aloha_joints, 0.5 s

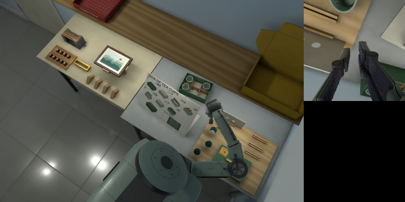R joints 61 107 -75 121 101 -88 35, 665 22 136, 20 -1 -98, -45 89 -10, 16. Torso joints 610. Base. Camera 39 -130 1763, 25 30 -92, 65 -76 -7
[1.056, 1.870, -1.315, 2.107, 1.771, -1.544, 0.617, 0.13, 0.610, 0.000, 0.000, 0.000]

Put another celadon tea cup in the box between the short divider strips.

[1.272, 1.865, -1.208, 2.353, 1.808, -1.519, 0.929, 0.13, 0.609, 0.000, 0.000, -0.001]
